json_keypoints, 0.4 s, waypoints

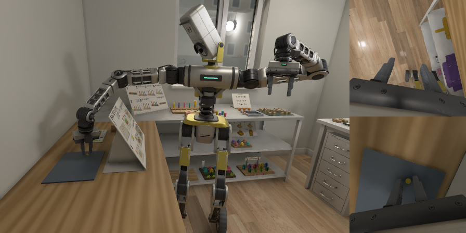R 361 -603 31, -14 -15 -98, -74 67 0, 24. L 346 269 384, 34 -6 -94, -17 -99 0, 60. Base. Camera 1161 -46 495, -95 -13 -29, -15 99 4
{"right": {"points": [377.3, -584.4, 148.8, 377.3, -617.5, 31.4, 344.8, -588.0, 31.3]}, "left": {"points": [305.5, 276.3, 496.4, 339.1, 229.8, 383.7, 352.8, 308.1, 383.6]}, "base": [0.0, 0.0, 0.000]}

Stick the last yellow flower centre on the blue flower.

{"right": {"points": [377.5, -584.4, 139.3, 377.6, -617.5, 21.9, 345.1, -588.0, 21.8]}, "left": {"points": [305.5, 276.3, 496.3, 339.1, 229.8, 383.7, 352.8, 308.2, 383.5]}}
